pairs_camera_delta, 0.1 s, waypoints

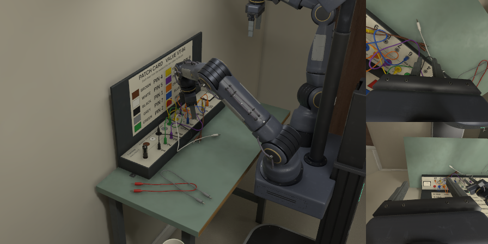R 320 -411 1861, 0 85 53, -42 48 -77, 100. L 47 -35 1842, 18 83 54, 8 53 -84, 26. Base. Camera 1110, 0 -85 -53

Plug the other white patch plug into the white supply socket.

R: position x=+0 y=+0 z=+0 | L: position x=+70 y=+35 z=+57 rotation rx=+4.4 ry=-5.3 rz=-25.2 grip=+1 | base forward=+0 left=+0 turn_left=+0.0
